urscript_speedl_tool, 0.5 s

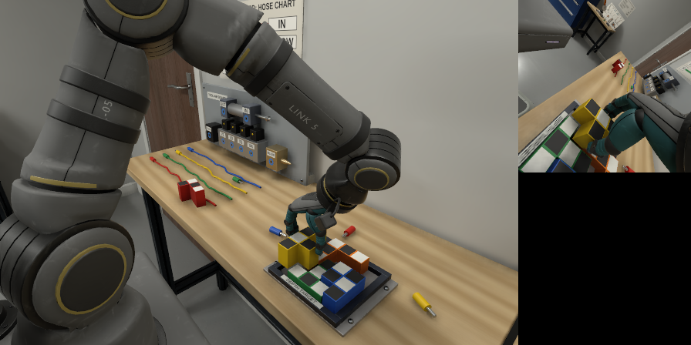R 73 338 437, 3 100 2, -60 0 80, 46, tips 10 11 105, 18 69 106, 3 69 107. Base. Camera 407, -1 42 91, 100 3 0

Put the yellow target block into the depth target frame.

speedl(in_tool([0.002, -0.002, 0.018, 0.00, 0.00, 0.00]), a=5)
rq_move(157)
set_thumb([0.000, 0.000, 0.000])
set_index([0.000, 0.000, 0.000])
set_middle([0.000, 0.000, 0.000])
set_base([0.000, 0.000, 0.000])
